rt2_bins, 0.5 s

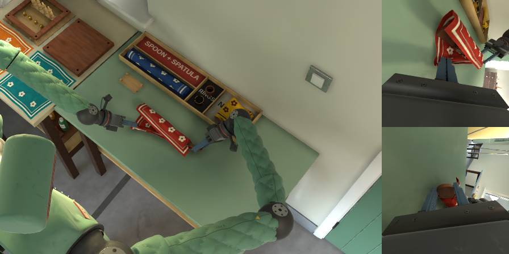R 690 -51 40, -73 39 -56, -60 1 80, 39. L 607 227 28, 58 -54 -61, 1 -74 67, 2. Base. Camera 16 -562 1809, 36 30 -88, 64 -77 0

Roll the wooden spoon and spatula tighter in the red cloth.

0 128 128 128 128 128 128 185 136 128 127 110 144 177 255 128 128 128
